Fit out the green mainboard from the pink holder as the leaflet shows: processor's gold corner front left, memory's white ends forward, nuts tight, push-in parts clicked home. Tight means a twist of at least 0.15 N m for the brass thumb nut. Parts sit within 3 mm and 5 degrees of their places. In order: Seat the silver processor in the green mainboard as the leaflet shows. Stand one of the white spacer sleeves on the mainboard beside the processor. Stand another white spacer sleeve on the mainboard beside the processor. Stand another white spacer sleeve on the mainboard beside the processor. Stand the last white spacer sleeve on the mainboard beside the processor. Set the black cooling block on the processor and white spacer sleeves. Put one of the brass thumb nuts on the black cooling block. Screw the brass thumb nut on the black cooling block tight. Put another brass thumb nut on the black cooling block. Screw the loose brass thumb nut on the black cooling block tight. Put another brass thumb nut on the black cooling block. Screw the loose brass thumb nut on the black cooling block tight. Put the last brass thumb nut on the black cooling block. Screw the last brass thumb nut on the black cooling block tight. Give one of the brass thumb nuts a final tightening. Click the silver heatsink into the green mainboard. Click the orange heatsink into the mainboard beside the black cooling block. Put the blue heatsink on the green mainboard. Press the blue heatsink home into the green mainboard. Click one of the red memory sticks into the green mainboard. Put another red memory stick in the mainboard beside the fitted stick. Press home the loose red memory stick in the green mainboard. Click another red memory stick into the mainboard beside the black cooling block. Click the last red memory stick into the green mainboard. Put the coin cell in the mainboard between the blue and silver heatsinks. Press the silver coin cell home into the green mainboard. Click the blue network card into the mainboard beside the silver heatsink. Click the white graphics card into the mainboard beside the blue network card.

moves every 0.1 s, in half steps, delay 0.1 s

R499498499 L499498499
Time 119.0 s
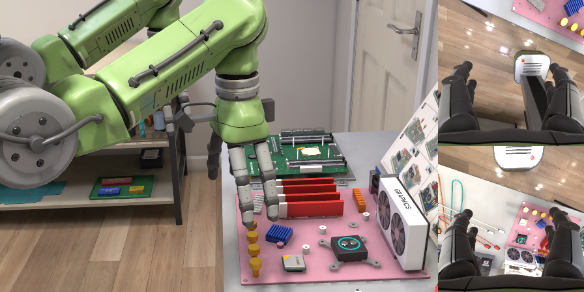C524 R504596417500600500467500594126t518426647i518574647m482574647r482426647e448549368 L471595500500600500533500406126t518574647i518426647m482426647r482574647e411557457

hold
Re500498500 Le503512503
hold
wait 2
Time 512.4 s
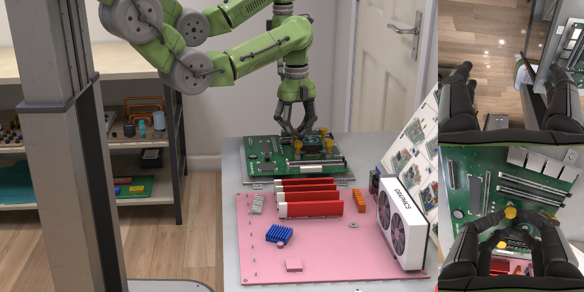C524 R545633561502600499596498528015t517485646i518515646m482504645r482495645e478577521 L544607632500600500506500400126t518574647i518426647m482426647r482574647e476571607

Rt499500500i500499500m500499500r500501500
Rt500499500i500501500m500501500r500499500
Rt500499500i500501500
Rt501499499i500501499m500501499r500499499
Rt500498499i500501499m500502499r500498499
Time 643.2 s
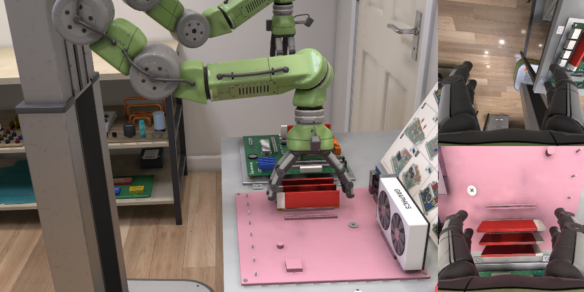C524 R542638488499598479400499500126t518419642i518581643m482581643r482419643e465572501 L544607632500600500506500400126t518574647i518426647m482426647r482574647e476572608

hold
Rt500503502i500497502m500497502r500502502
Rt500508504i500492504m500491504r500508504
Rt500511504i500488504m500487504r500513504
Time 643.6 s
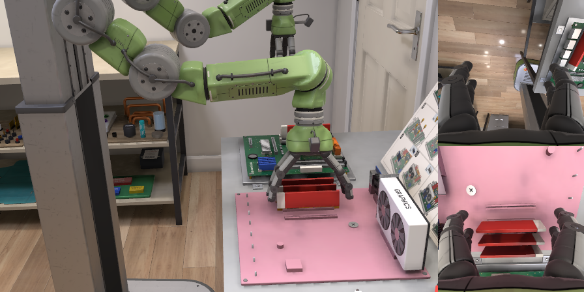C524 R542638488499598479400499500126t518421644i518580644m482579644r482420643e465572501 L544607632500600500506500400126t518574647i518426647m482426647r482574647e476572608

Rt500509502i500488502m500488502r500513502
Ri500493501m500499501r500497500
Rt500503500i500496500m500499501r500496500
Rt500503500
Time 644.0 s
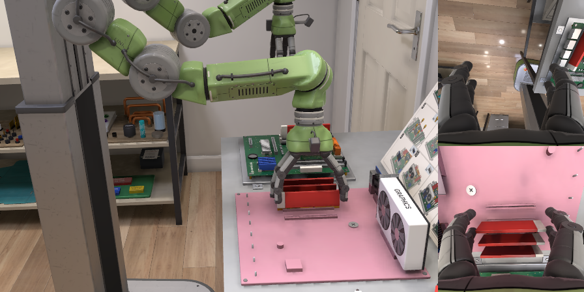C524 R542638488499598479400499500119t518432647i518567647m482573646r482424645e465572501 L544607632500600500506500400126t518574647i518426647m482426647r482574647e476572608

Rt500504503i500488503m500484504r500519505
Rt500517504i500469503m500465505r500539506
Rt500531503i500451498m500445501r500558502
Rt500531500i500453493m500439498r500562499
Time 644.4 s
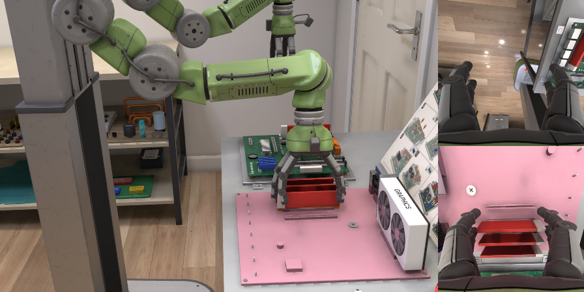C524 R542638488500598479400499500085t518445650i518546650m482571647r482428646e465572501 L544607632500600500506500400126t518574647i518426647m482426647r482574647e476572608

Rt500516500i500476496m500444501r500556502
Rt500472496i500545500m500493500r500508500
Rm500492500r500509500
Rm500490500r500511500
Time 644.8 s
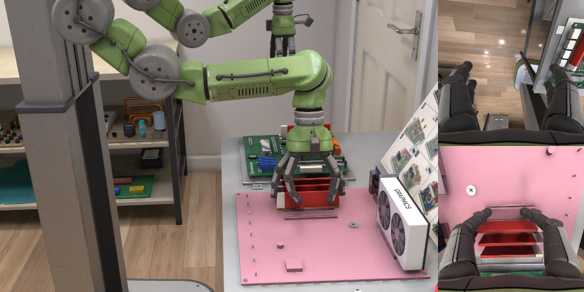C524 R542638488499598479400499500073t518449650i518538650m482572645r482428645e465572501 L544607632500600500506500400126t518574647i518426647m482426647r482574647e476572608

Rm500487502r500513502
Rm500486503r500514503
Rm500485503r500515503
Rm500483504r500517504
